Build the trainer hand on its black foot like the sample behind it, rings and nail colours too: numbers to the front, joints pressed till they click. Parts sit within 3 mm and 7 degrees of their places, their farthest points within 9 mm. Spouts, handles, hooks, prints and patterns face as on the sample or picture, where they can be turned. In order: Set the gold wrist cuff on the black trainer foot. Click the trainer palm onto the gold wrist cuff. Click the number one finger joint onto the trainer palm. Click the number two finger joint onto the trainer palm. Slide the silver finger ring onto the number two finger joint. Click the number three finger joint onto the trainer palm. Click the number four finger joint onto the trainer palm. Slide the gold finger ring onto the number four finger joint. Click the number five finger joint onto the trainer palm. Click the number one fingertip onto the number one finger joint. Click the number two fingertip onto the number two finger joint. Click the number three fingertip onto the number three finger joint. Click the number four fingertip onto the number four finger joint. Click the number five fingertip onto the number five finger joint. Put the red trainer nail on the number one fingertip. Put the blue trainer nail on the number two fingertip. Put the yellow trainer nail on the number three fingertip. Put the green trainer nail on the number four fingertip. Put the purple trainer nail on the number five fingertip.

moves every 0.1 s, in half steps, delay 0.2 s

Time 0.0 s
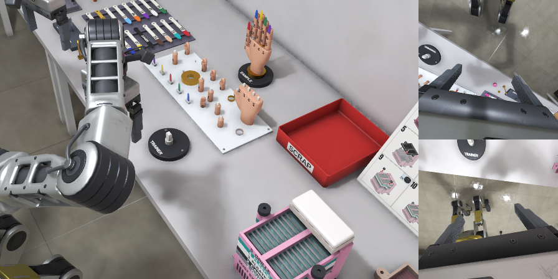C547 R461683427500600500580500440110e468638356 L413680496500600500420500560110e344638512

hold
R500496500 L500496500
R500484500e500484500 L500484500e500484500
R500468500e500468500 L500468500e500466500
R500456500e500456500 L500456500e500456500
R500448500e497454501 L500448500e501454498
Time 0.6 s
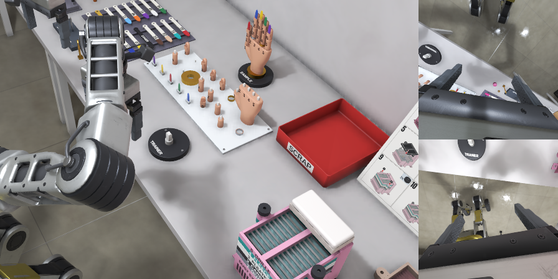C547 R461681427500600500580500440110e468636356 L413677496500600500420500560110e344636512

R500450500e497456501 L500450500e501456498
R500458500e500460500 L500458500e500460500
R500460500e500460500 L500460500e500460500
R500460500e500460500 L500460500e500460500
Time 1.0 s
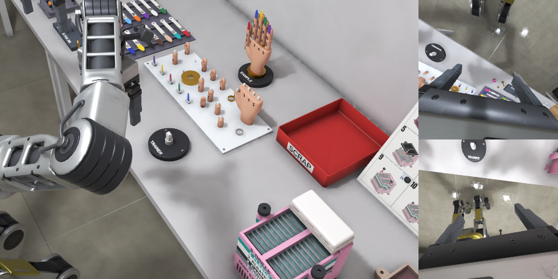C547 R461670427500600500580500440110e468627356 L413667496500600500420500560110e344627511

R500460500e500460500 L500460500e500460500
R500462500e500460500 L500462500e500460500
R500462500e500460500 L500462500e500460500
R500466500e501462498 L500466500e499462502
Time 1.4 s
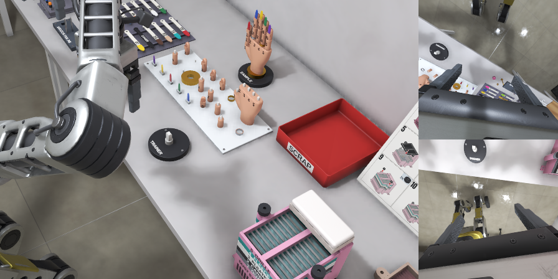C547 R461662427500600500580500440110e468618356 L413658496500600500420500560110e344618511

R500478500e503468499 L500478500e499468504
R500492500
hold
hold
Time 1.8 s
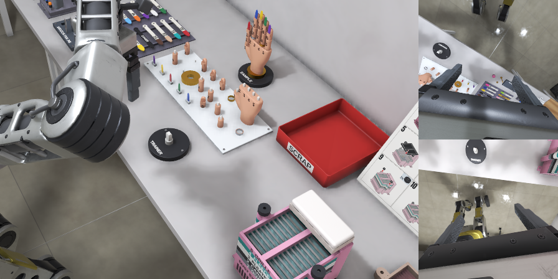C547 R461656427500600500580500440110e468610356 L413652496500600500420500560110e344610512

hold
hold
B501500498
B503500492
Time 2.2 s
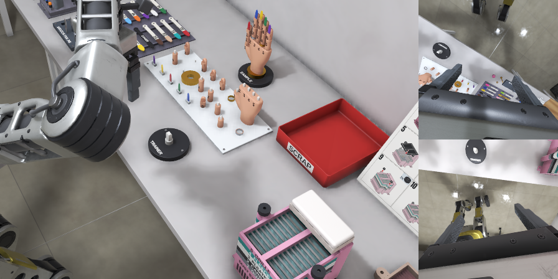C547 R461656427500600500580500440110e468610356 L413652496500600500420500560110e344610512

B506500482
B510500470
R501500498 B514499459
L503500499 B518499449
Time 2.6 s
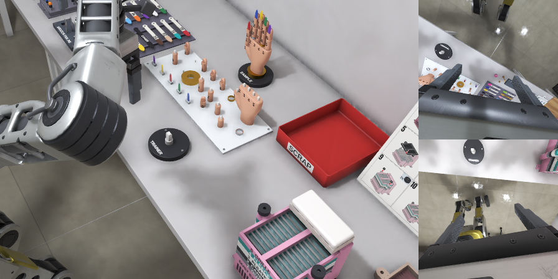C547 R463656425500600500578500437110e467610354 L417652496500600500422500563110e347610513

B521499441
B523499434
B525498428
R501500498 L501500498 B526498424
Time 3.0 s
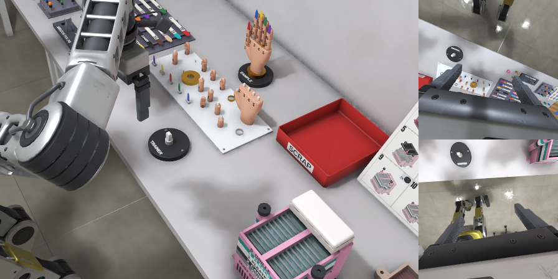C547 R469656415500600500567500425110e463610345 L436652492500600500433500574110e367610520

B527498421
B527498420
B527498421
B527498424
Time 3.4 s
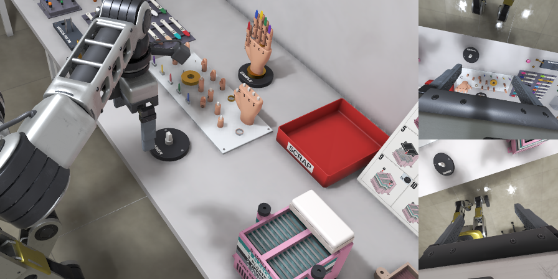C547 R476656398500600500548500412110e454610332 L461652481500600500452500588110e400610524

B525498428
B523499433
B520499440
B518499448
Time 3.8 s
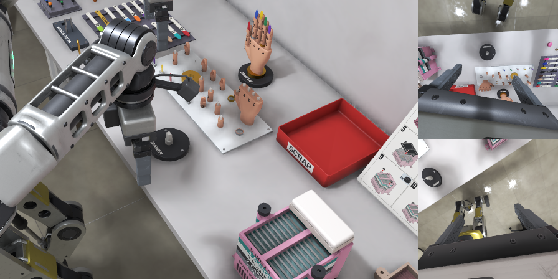C547 R478656381500600500527500404110e442610321 L482652465500600500473500596110e433610520

B515499458
L499500502 B511500469
R499500502 B507500480
B503500490
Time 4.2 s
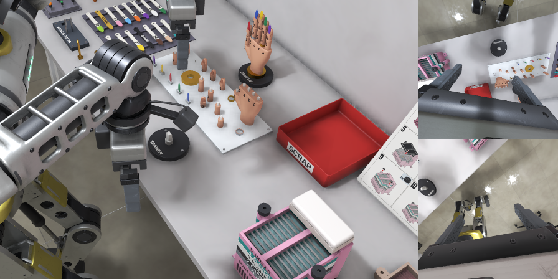C547 R478656370500600500513500401110e432610316 L494652452500600500487500599110e455610513

R501500503 L499498502
hold
hold
hold
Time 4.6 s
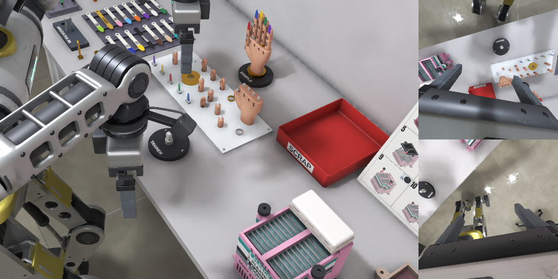C547 R477656368500600500510500400110e429610315 L495652450500600500490500599110e460610512

hold
L502500501
L505504511500498500500
L514512526498494499500
L526522548497490498500
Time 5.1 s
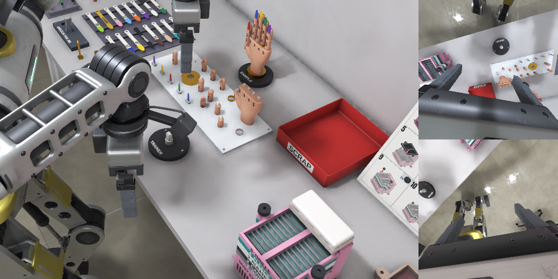C547 R477656368500600500510500400110e429610315 L496652451500600500489500599110e459610512

L532532572497486498500
L534544593497482498500
L535556610498478496500
L529570623499476497500
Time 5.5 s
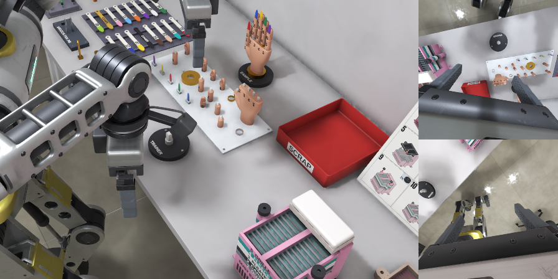C547 R477656368500600500510500400110e429610315 L501658463501600498481502598110e458614519

L516580631500476500500
L503586632500476500500
L491588629502478501500e439548570
L480588621502480501500
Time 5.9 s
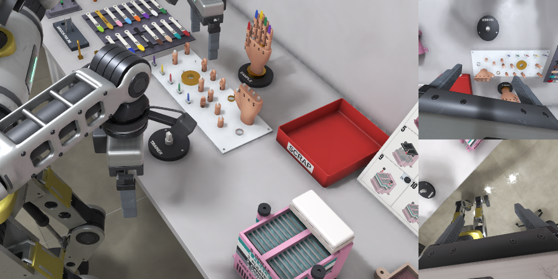C547 R477656368500600500510500400110e429610315 L506676493503600497462504593110e449628540

L470582607503482502500
L463574591502484504500
L465560570502486504500
L473544552503490502500
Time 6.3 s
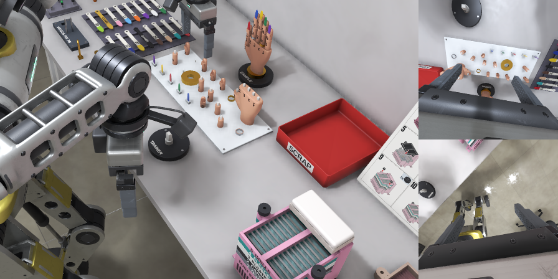C547 R477656368500600500510500400110e429610315 L501692514502600499451502587110e439635549

L482526531502494501500
L491512513
hold
hold
